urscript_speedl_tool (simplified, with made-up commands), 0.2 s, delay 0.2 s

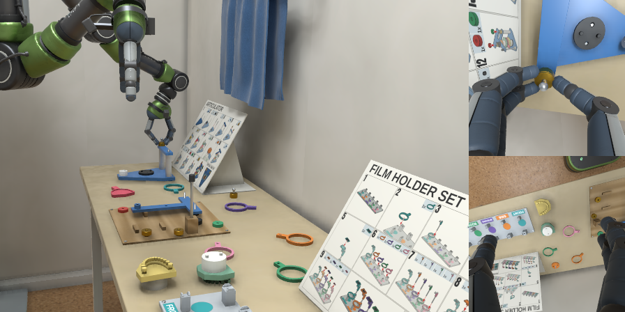R -195 89 966, -1 100 0, -21 -1 98, 126, tips 0 -75 146, 12 74 147, -12 74 147. L -266 363 1864, 5 100 2, -92 5 -39, 15, tips 0 15 143, 12 -18 146, -12 -16 145. Base. Camera 481, 1 22 98, 100 -3 0

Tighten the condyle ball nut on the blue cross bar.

right: speedl(in_tool([0.000, 0.000, 0.000, 0.00, 0.00, 0.00]), a=5)
right: rq_move(0)
right: set_thumb([0.000, 0.000, 0.000])
right: set_index([0.000, 0.000, 0.000])
right: set_middle([0.000, 0.000, 0.000])
left: speedl(in_tool([-0.002, -0.005, -0.001, 0.03, 0.07, 0.95]), a=5)
left: rq_move(254)
left: set_thumb([0.000, 0.000, 0.000])
left: set_index([0.000, 0.007, -0.003])
left: set_middle([0.000, 0.000, 0.000])
set_base([0.000, 0.000, 0.00])
